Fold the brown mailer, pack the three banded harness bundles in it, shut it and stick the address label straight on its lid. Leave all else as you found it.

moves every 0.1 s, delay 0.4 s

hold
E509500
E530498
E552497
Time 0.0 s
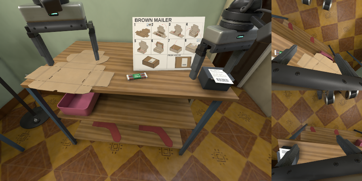C542 R559551324500600500403500475110e613495277 L460541326500600500403500475110e411498275 E485543

E558497
E543498
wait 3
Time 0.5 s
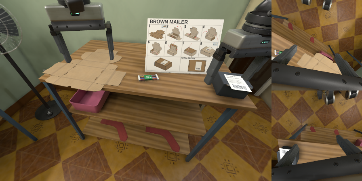C542 R571552316500600500401500489110e619495261 L474541331500600500401500489110e418498287 E493542

hold
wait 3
B500500504
B501500512
B503500521
B504500530
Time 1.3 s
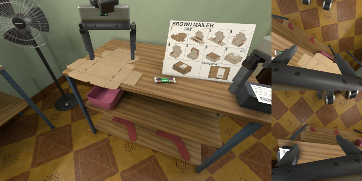C542 R580552307500600500400500500110e621495248 L485541333500600500400500500110e425498296 E500542

R499500501 B504500538
L499500500 B505500546
B506500553
B507501559
L499500500 B507501565
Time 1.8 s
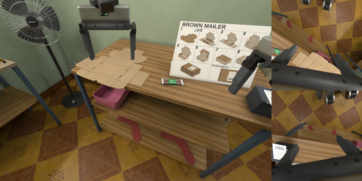C542 R580552307500600500400500500110e622495246 L485541333500600500400500500110e426498297 E500542

B508501570
B508500574
R500500501 B509500577
B509501579
R499500500 B509501580
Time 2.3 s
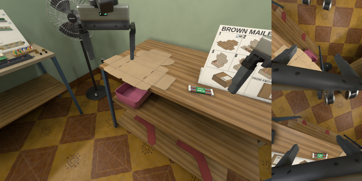C542 R580552307500600500400500500110e621495248 L485541333500600500400500500110e424498296 E500542

B509501580
B509500579
B508500577
B508501574
B508501570
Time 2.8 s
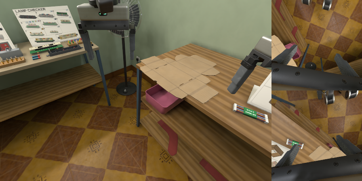C542 R580552308500600500400500500110e622495244 L485541333500600500400500500110e427498298 E500542

B507501564
B506500558
B506500552
B505500545
R501500500 L501500500 B504500537
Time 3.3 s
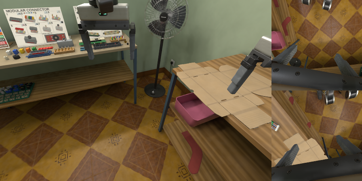C542 R580552308500600500400500500110e622495245 L485541333500600500400500500110e426498297 E500542

R501500499 B503500529
B502500520
B501500511
R501500499 L501500500
hold
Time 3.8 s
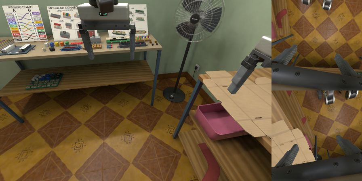C542 R580552307500600500400500500110e621495247 L485541333500600500400500500110e425498296 E500542

R500500500
hold
hold
hold
hold
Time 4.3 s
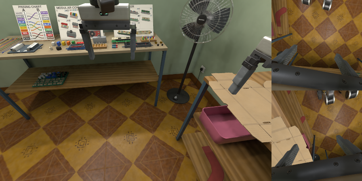C542 R581552307500600500400500500110e621495248 L485541333500600500400500500110e425498296 E500542

B504500500
B513500500
B523500500
B533500500
B541500500
B549500500
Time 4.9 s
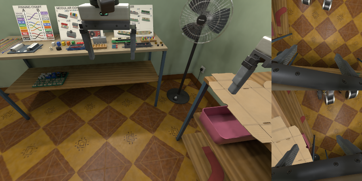C542 R580552307500600500400500500110e621495248 L485541334500600500400500500110e425498296 E500542

B555500500
B560500500
B564500500
B566500500
B567500500
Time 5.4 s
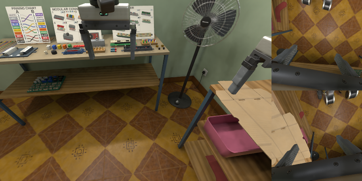C542 R580552307500600500400500500110e621495245 L485541333500600500400500500110e425498293 E500542

B566500500
B564500500
B560500500
B555500500
B549500500
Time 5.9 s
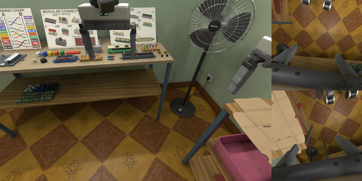C542 R580552307500600500400500500110e621495244 L485541333500600500400500500110e425498292 E500542

B542500500
B534500500
B524500500
B514500500
hold
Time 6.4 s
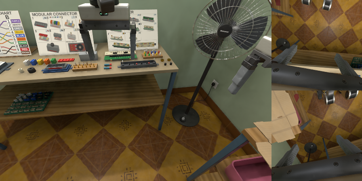C542 R580552307500600500400500500110e621495245 L485541333500600500400500500110e425498293 E500542

B501500496
B501500490
B502500482
B502500475
L501500500 B503500468
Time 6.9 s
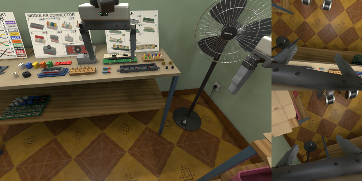C542 R580552307500600500400500500110e621495248 L485541333500600500400500500110e425498296 E500542

R501500499 B504500462
B505500456
B505500450
B505500445
B505500440
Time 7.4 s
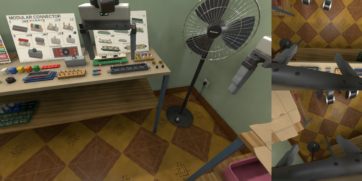C542 R580552307500600500400500500110e621495250 L486541334500600500400500500110e424498295 E500542

L501500500 B505499435
B506499430
B506500427
B507500424
R500500499 B507499422
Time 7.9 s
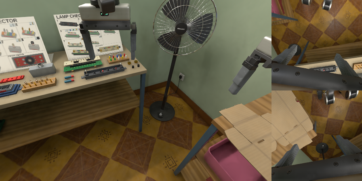C542 R581552307500600500400500500110e621495250 L486541334500600500400500500110e423498294 E500542

B507499419
B507500418
B507500417
B507499417
B507499418
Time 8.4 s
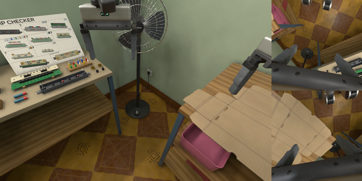C542 R581552307500600500400500500110e621495251 L486541334500600500400500500110e423498293 E500542

B507500419
B507500421
B507499423
B507499425
B506500429
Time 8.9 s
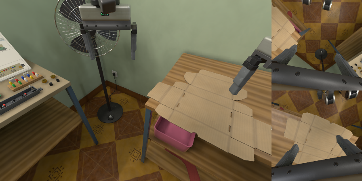C542 R581552307500600500400500500110e621496251 L486541334500600500400500500110e423498293 E500542

B506500433
B505500437
B505500442
B505500448
B504499453
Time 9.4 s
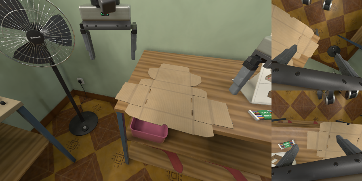C542 R581552307500600500400500500110e621496250 L486541334500600500400500500110e423498294 E500542

R499500501 L499500500 B503499459
B503500466
B503500472
B502500479
L500500500 B501500486
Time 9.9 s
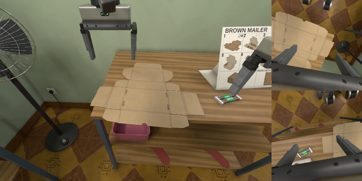C542 R581552307500600500400500500110e621496249 L486541334500600500400500500110e424498295 E500542

B500500493
R499500501 L499500500
hold
hold
hold
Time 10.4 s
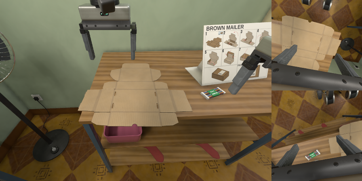C542 R580552307500600500400500500110e621495248 L486541333500600500400500500110e425498296 E500542

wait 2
R501500500500501501500
R503500499501502501500
R505500498501503502500e503503493
R506501498501504503500e503503492
R506501498501505503500e505505491
R507502498501506503500e506508490
